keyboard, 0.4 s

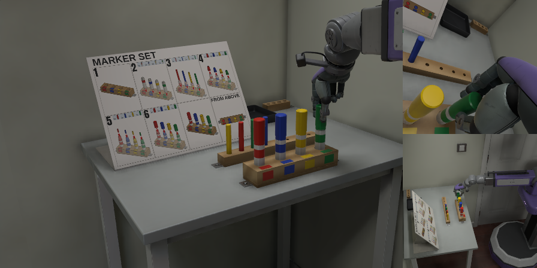R 268 299 953, 0 100 1, 3 -1 100, 19, tips 15 30 122, 24 64 123, 6 63 123, -8 31 77, -18 32 69. Base. Camera 425, -2 33 94, 100 5 0

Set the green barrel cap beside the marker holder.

> r14 q11 x16 thumb 0 2 -1 index -1 -2 -1 middle 0 -2 -2 ring 0 -1 -3 little 1 -1 -4
